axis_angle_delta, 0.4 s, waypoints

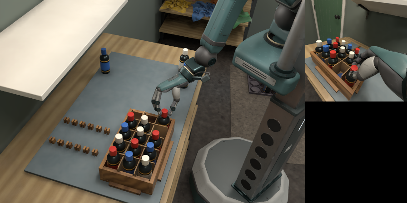R 124 543 946, -31 38 -87, 64 76 11, 18, tips 15 29 125, 21 62 126, 4 62 126. Base. Camera -409 1058 1690, 55 -47 -69, -62 -78 4

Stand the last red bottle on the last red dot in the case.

position: 0.0 0.0 0.1; rotation: -0.06 0.59 0.81 0.1; gripper: 3.4; thumb: 0.0 -0.7 0.0; index: 0.0 0.9 0.0; middle: 0.0 0.9 0.0
base: 0.0 0.0 0.0
